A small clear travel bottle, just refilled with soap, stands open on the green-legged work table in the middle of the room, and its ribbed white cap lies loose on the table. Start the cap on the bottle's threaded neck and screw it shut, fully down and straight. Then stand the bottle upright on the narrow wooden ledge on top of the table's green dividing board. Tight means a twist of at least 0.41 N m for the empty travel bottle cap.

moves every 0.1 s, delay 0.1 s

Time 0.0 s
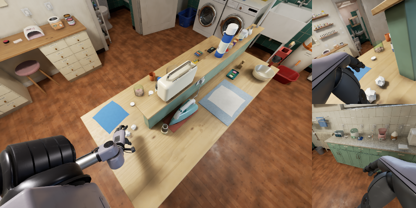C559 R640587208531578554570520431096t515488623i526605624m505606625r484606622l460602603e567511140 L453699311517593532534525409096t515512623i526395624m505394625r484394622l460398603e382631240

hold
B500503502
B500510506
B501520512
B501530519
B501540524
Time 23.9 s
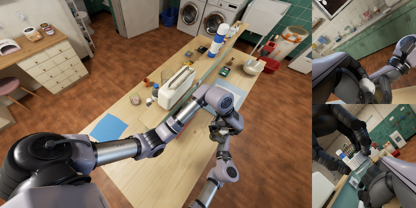C559 R576657308450516585586493551000t515537621i521554623m505543619r489548620l468565609e523650198 L581639296503600499407503536029t515477624i522434625m505432626r488440622l469439609e496630279

R498499498499489500500l499499500 L500501501499516499500
R498499497499485499500m500497498l499499500 L500500501500522499500t501475493i499515496
R497499497500482499500l498499500 L499501501500526500500t501471491i499516495m500512495
R496499496500480500500l498499500 L500501502500529500500t502468489i499518494m500513495
R496499496500479500500l498499500 L500500502500531500500t503467488i499519493m500514494
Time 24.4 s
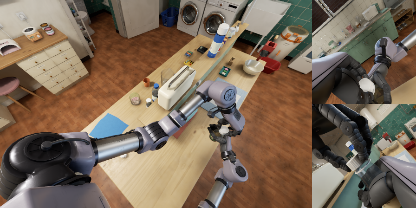C559 R573657306430516570570493571000t515537621i521554623m505543619r489548620l468565609e532648199 L581640297503600498426504567028t515476624i522434626m505432626r488440622l469439609e498625285

R497500495499478499500i500493497l498499500 L500501502500531500500
R498500495499479499500i500491497l498499500 L500501502500530500500
R498499495500480499500i500492497l498499500 L500500501500529500500
R498499495500482499500l498499500 L501500501500527500500
R499499495500485499500l498499500 L501500501500522500500
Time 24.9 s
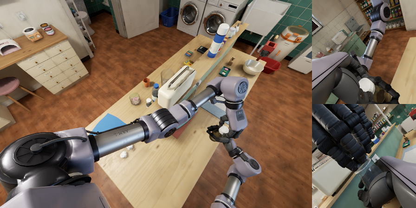C559 R571657302409516538537493593000t515537621i521553622m505543619r489548620l468565609e550638207 L581640297501600497475504597028t515476624i522434625m505431625r488440622l469439609e506609293

R499499497500488499500l498499500 L500500501500516500500
R500500498500494499500l498499500 L500501501500508500500
Rl498499500
Rt501514496l498499500
Rl498498500 L500500501500500500500
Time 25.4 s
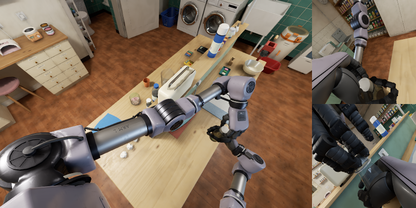C559 R570657300404516525524493597000t515537621i521553622m505543619r489548620l468565609e558629213 L581640297500600496494504600028t515475624i522433625m505431625r488440622l469439609e511597296

R500499501i500493498l498498500 L500500501t502469489m500515494
Ri500493498l498498500 Lt501476493i499515496m500512496
Rl498499500 Lt500492498i500505499m500504499
R500500500i500492497l498499500 Lt501500500i500499500m500499500
Rl498499500 Lt501500500r500499500l500499500
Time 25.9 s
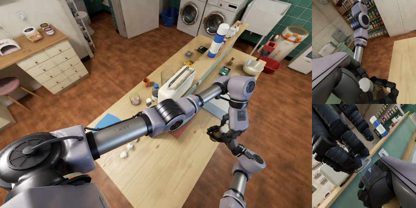C559 R570657301404516525524493597000t516537621i521554623m505543619r489548620l468564609e558629213 L581640298501600496495504600030t515476624i522432626m505430626r488440622l469439609e511596296

R500500500500501499500l498498500 L500501500500499500500t500501500r500498500l500498500
R501500502500506499500i500493498l498498499 L500501500500492501500i500500499m500499500
R501500503500512500500i500493498l498498499 L500501499500482501500t500503500i500498500m500497500r500496500l499496500
R501500504500518500500i500493498l497499500 L499501498501474501500t500506500i501493500m500494500r499492500l498492500
R502500506500522500500i500492497l497501500 L500501498501468501500t500508500i501491500m500492499r499487500l497487500
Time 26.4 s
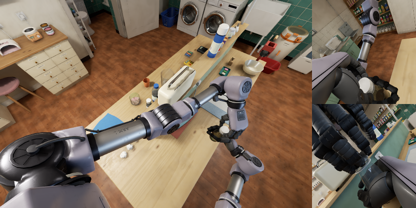C559 R571657302408516536536493593000t516537621i521554623m505543619r489548620l469562608e554634210 L581640297500600497476503597036t515479624i523430625m505427626r488436622l468435609e509603295

R503500506500525500500l497501500 L501501499501465500500t500505500i501494500m500495500r499487500
R504500506500526500500l497500500 L500501499501463500500t500501500m500499500r499492500l498493500
R504500505501525500500i500493498l497500500 L500502498501464501500
R505500505501524500500t499515495l500501501 L501501498501467501500
R504500504500522500500 L501500498501470500500
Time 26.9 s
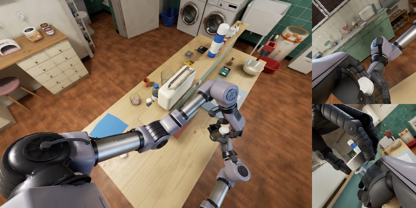C559 R574657306433517573573493568000t515537621i521553622m505543619r489548620l468564608e535647200 L581641297500600499421501561047t515484624i523422626m505422626r487423622l466423610e499623286

R504500503500518500500i500492497l498500500 L501500499501476500500
R503500502500510500500t500514496l499498500 L501500500501486500500
R501500501500503500500l499498500
Rl499499500
Ri500493498l499499500
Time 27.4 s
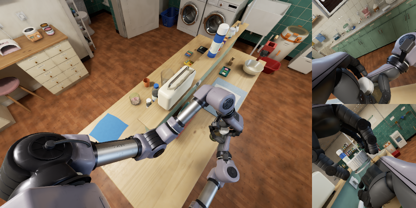C559 R576657308450516585585493552000t515537621i521553622m505543619r489548620l468564609e524650198 L581641296500600500406500535047t515484624i523422626m505422626r487423622l466422610e496630279

Ri500493498l499499500 Lt500497500i500502500m500502500r500502500l500501500
Rl499499500 Lt500494500i500505500m500506500r500505500l501504500
Rl499499500 Lt500494500i500505500
Rl499499500 Lt500495500i499505500m500506500r500505500l501504500
Rl499499500 Lt500496500i499506500m500506500r500505500l501504500
Rr500498500l499499500 Lt500501500i499506500m500506500r500505500l501504500
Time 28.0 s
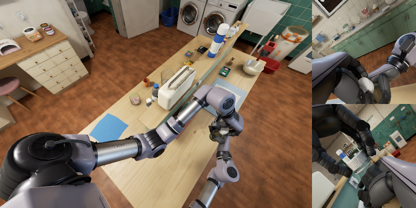C559 R576657308450516585585493552000t515537621i521554623m505543619r489548620l468564609e524650198 L581641296500600500407500536034t515478624i523428626m505429626r487428622l466427610e496630279

Rl499499500 Li499506500m500500499r500505500l501504500
Rl499499500 Li499506500r500505500l501505500
Rm500498498r500498499l499499500 Lt501492499i500503499m500504499r501506500l501507500
Rl499499500 Lt502480496i499509497m500508499
Rt501514496l499498500 L500500500500501500500t502479495i499510496m500508498
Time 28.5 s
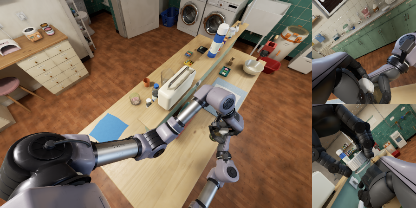C559 R576657308450517585585493552000t515537621i521554623m505543619r489549620l468564609e523650198 L582641296500600500407500536031t515478624i522433626m505431625r488437622l468435610e496629279

R499499498500495500500r500497499l499498500 L500500500500508500500t502478494i499512496m500508497
R497499498500489500500m500498499l499498500 L499500500500516500500t502477493i499513496m500509497
R497499498500484500500l499498500 L500500501500522500500t501476493i499514496
R497500497500482500500r500498499l499498500 L500500502500525500500t501473491i499516495m500510497
R497500496500480500500l499498499 L500500501500528500500t501476493i499514496m500509497
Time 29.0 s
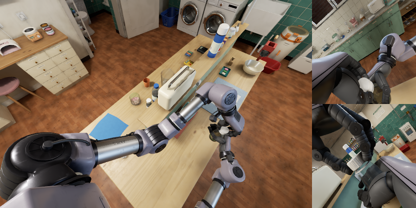C559 R574657307435516575575493566000t516537621i521554623m505543619r489548620l469563609e529648199 L581641296500600500419500559029t516476624i522433625m505431626r488438622l469437610e498626283

R497500496499480499500t500514496l499498499 L499500501500530500500t501473491i499516495m500510496
R497500495499479499500l498499500 L499500502500531500500t502470490i499517494m500512496
R497499495500479499500l498500500 L500500502500531501500t502469489i499518494
R498499495500480500500l498500500 L500500501500529501500t503469489
R498499495500482499500l498499500 L500500501500526500500
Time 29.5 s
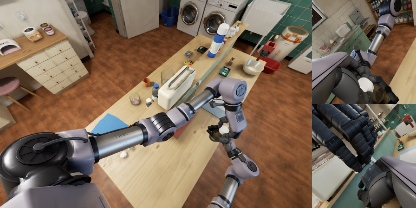C559 R571657303412516545544493589000t516537621i521554623m505543619r489548620l469563609e546641205 L581641297500600500464500593028t515476624i522434625m505431626r488438622l469437610e505613291

R499500495500485499500l498500500 L500500501500522500500
R499500497500488499500l498500500 L501500501500518500500t502473491i499516495
R500500498500493499500l498499500 L501500501500510500500t503470489i499518494m500513495
Rl498499500
R499500500l498499500
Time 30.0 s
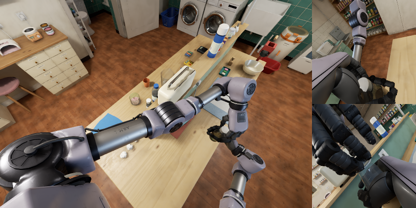C559 R570657300404516525524493597000t516537621i521554623m505543619r489548620l469563608e558629213 L581641297500600500495500600028t515475624i522433625m505430626r488438622l469437610e511599295

Rm500499500l498499500
Rl498499500 Lt502477493i499514496m500510497
Rl498499500 Lt500492498i500505499m500504499
Rm500498499l498499500 Lt500501500i500499500m500499500
R500500500l498499500 Lr500499500l500499500
